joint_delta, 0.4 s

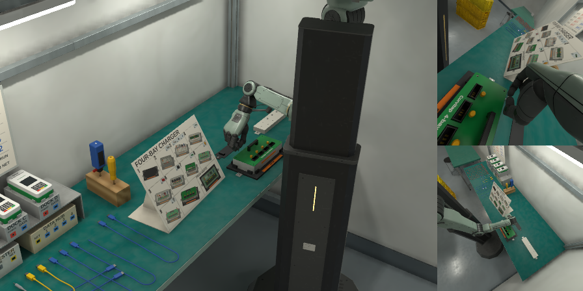R joints -60 4 87 36 -94 -95, 166 388 79, 2 0 -100, -92 39 -2, 0, tips 22 43 129, 26 64 132, 8 54 76, -14 52 67. Torso joints 831. Base. Camera -1892 -173 1428, 81 25 -53, 30 -95 0

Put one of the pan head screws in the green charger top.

R461501474507510474500t501509496i501492495m500499500r500500500 B500500500
